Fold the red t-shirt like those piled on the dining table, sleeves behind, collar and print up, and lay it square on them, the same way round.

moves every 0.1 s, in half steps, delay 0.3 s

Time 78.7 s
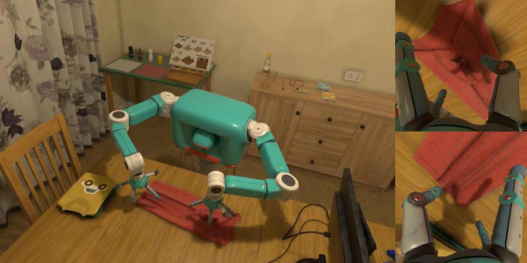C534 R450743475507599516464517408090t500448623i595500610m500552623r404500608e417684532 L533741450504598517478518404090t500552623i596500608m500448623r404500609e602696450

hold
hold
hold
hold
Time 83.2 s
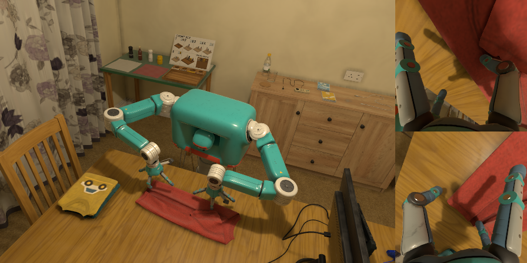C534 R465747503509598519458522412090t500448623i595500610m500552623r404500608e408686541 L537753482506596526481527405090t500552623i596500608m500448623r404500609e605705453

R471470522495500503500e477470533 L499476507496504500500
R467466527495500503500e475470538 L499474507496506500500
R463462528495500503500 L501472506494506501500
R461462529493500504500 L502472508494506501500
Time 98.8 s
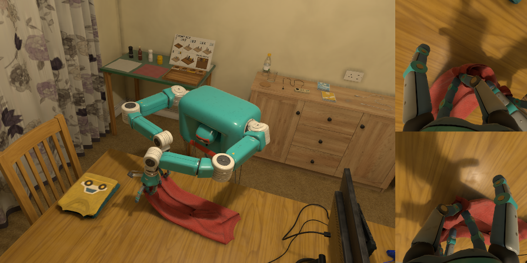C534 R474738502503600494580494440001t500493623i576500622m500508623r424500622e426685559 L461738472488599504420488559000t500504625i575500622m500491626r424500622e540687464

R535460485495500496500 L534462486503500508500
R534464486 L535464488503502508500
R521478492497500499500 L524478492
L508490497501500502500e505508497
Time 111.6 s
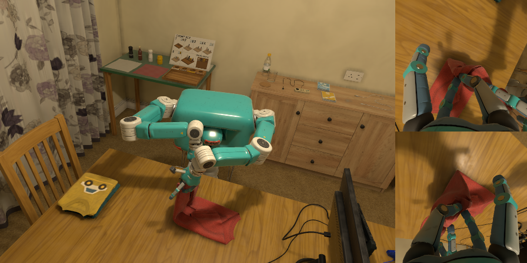C534 R513714485510598484580483442001t500493623i576500622m500508623r424500622e438673504 L499713455464592513427463557000t500504625i575500622m500491626r424500622e579679485

hold
R508492498500502500500 L508496498500502502500
R516488492498502500500 L518496492502502502500
R526492486498502500500 L528498486502502502500
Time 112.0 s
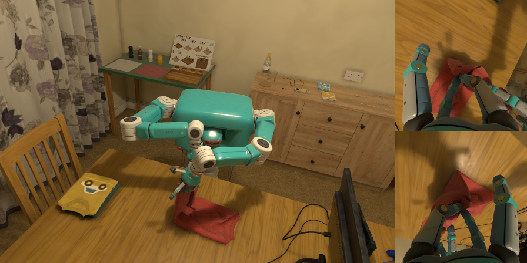C534 R514714485510598484580483442001t500493623i576500622m500508623r424500622e438673504 L499713455464592513427463557000t500504625i575500622m500491626r424500622e579679486

R532498487 L534500487502500502500
R536502485 L538502485
R540504483500500502500 L540504483500500502500
R544506481 L542506481500500504500
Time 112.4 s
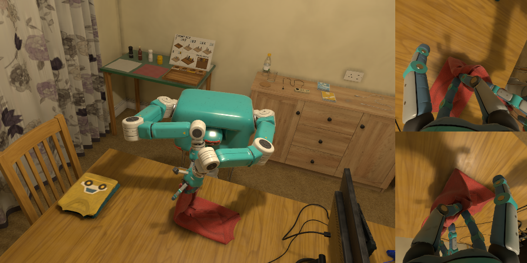C534 R517713483510598484579482441001t500493623i576500622m500508623r424500622e442672503 L502713453463592514428462558000t500504625i575500622m500491626r424500622e581679485

R546508481 L546510481502500504500
R544512481498500502500 L546512481502500504500
R542516481 L544514481
R542518481 L542516481502500502500
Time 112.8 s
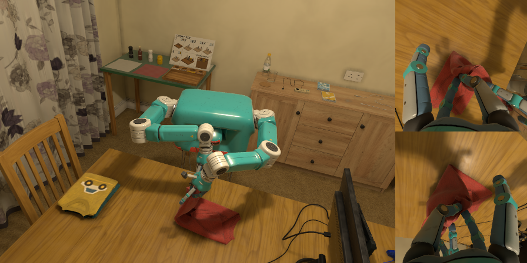C534 R525714479509598484579483441001t500493623i576500622m500508623r424500622e451672501 L511714449461591515428460557000t500504625i575500622m500491626r424500622e589681483

R540518483 L540520481502500504500
R538522483500500502500 L538522483
R538524483 L538526483500500502500
R536526485 L536528483502500502500
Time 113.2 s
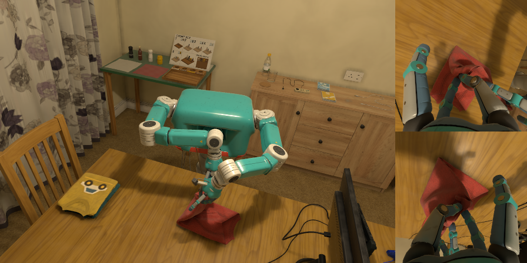C534 R534718474508598484579484441001t500493623i576500622m500508623r424500622e461674499 L520718445459590516429458557000t500504625i575500622m500491626r424500622e597684482

R532528487498500502500 L532528485502500504500
R530532486 L530530484
R528532486 L528532486500502502500
R524532488 L524532488500500502500
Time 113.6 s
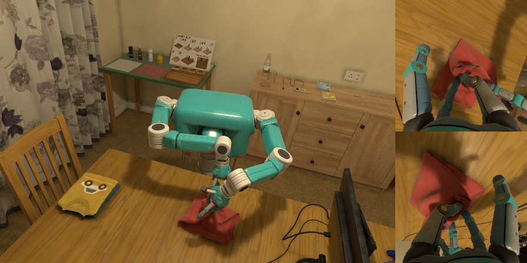C534 R542724470507598484579485441001t500493623i576500622m500508623r424500622e470677499 L529724441457589517430456556000t500504625i575500622m500491626r424500622e603688482

R520530488500500502500 L520532488500500504500
R520530490 L520532490
R518532492 L516530490502500502500
R512532494e520512502 L512530492502500502500
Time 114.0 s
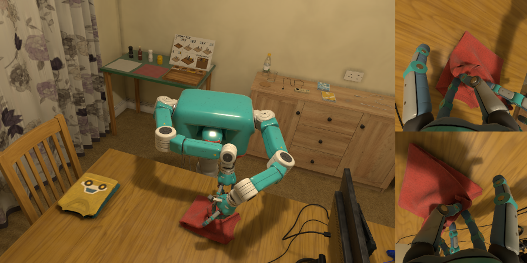C534 R548731467506598484579485441001t500493623i576500622m500508623r424500622e477681499 L534731438455588517431454556000t500504625i575500622m500491626r424500622e606693482

R510528494 L510528494
R510524494498500502500 L510526496500500502500
R508522496 L508522496
R504520498 L504520498500500502500
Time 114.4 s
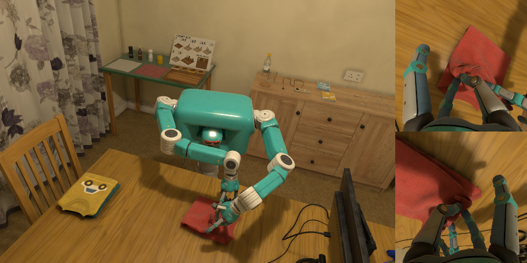C534 R552739465505599484579487441001t500493623i576500622m500508623r424500622e483684500 L538739435454587518432452556000t500504625i575500622m500491626r424500622e607697483

R502516498 L502516498500500502500
R502508500 L502508500
hold
hold
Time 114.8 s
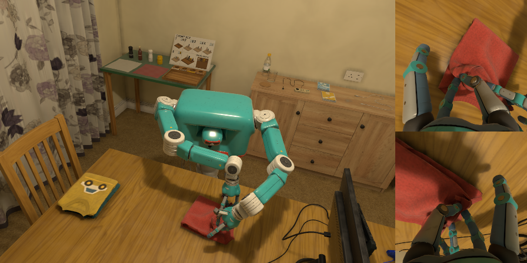C534 R554744463504599484580487441001t500493623i576500622m500508623r424500622e486687501 L540744434452586519433451556000t500504625i575500622m500491626r424500622e607699483

hold
hold
hold
R500502502 L500502502
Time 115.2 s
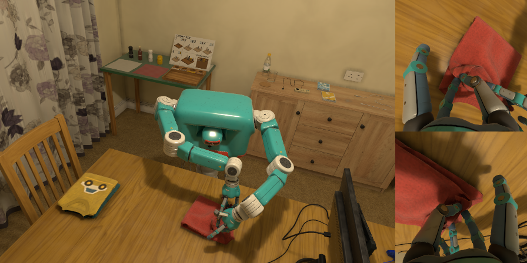C534 R554746463504599484579487441001t500493623i576500622m500508623r424500622e486688501 L540746434452586519433450556000t500504625i575500622m500491626r424500622e607700483

R500508502 L502508500
R500514502 L502512500
R500514500 L502512500
R502512500 L500510502
